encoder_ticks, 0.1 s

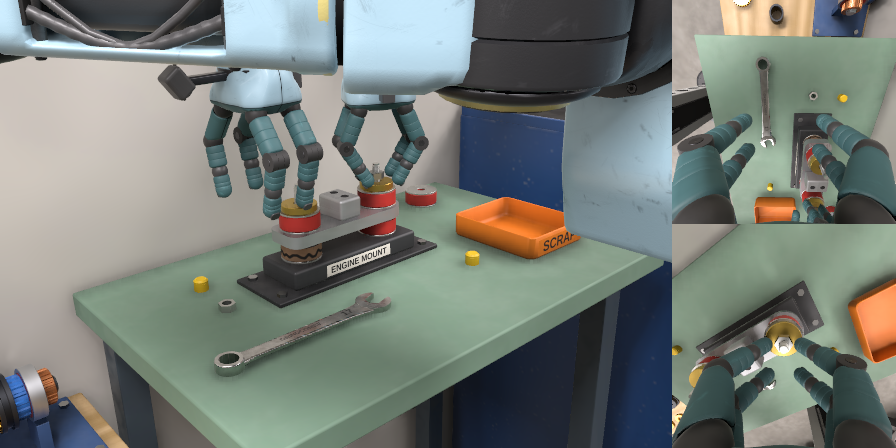R joints 104 22 -108 92 -77 77 6, 477 -53 113, 0 0 -100, -49 -87 0, 22, tips 19 -19 131, 19 19 131, -19 19 131, -19 -19 131. L joints 95 47 -89 115 -86 92 68, 423 149 148, 1 0 -100, 100 1 1, 66, tips 19 41 131, 19 -41 131, -19 -41 131, -19 41 131. Torso joints 701. Base. Camera -119 495 346, 73 -59 -35, -64 -77 -4
3235,2301,818,3093,1172,2928,2111,22,19,-19,131,19,19,131,-19,19,131,-19,-19,131,3124,2587,1032,3354,1068,3096,2820,66,19,41,131,19,-41,131,-19,-41,131,-19,41,131,701,0,0,2048

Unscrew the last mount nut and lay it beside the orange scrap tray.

3243,2272,801,3058,1193,2918,2472,21,19,-19,131,19,18,131,-19,18,131,-19,-18,131,3123,2587,1031,3354,1068,3096,2820,66,19,41,131,19,-41,131,-19,-41,131,-19,40,131,701,0,0,2048
